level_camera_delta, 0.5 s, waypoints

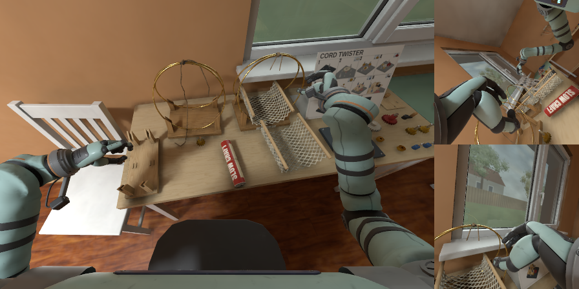R 277 302 420, -31 63 71, 63 -42 65, 31, tips 13 18 104, 18 61 105, 4 61 105. L -234 358 203, 59 70 40, -64 71 -29, 15, tips 14 -20 91, 14 -59 92, 5 -36 62. Base. Head 0 50. Camera 1357, 0 84 54, 100 0 0

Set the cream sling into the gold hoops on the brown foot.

R585557439474552533501t500499500i500500500m500500500 L500500500500500500499t500500499i500500500m500500500 B500500500
